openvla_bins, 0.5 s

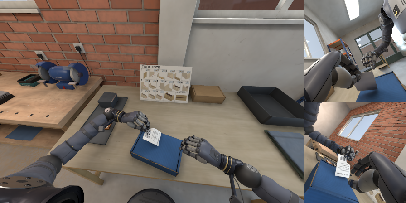R 144 218 461, -67 16 73, -52 -80 -30, 14, tips 15 31 125, 21 60 125, 4 60 125, -13 60 121, -27 63 109. L -33 142 509, 77 63 11, -55 56 62, 0, tips 15 -41 124, 21 -52 125, 4 -53 125, -13 -49 122, -27 -51 109. Base. Head 11 43. Camera 616, 0 -73 -68

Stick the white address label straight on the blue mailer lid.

128 128 128 128 128 128 33 128 128 128 128 128 128 128 128 128 128 128 128 128 128 128 153 136 118 78 165 144 1 128 127 128 128 129 128 129 130 128 128 128 128 128 129 128 128 128 128 128 128
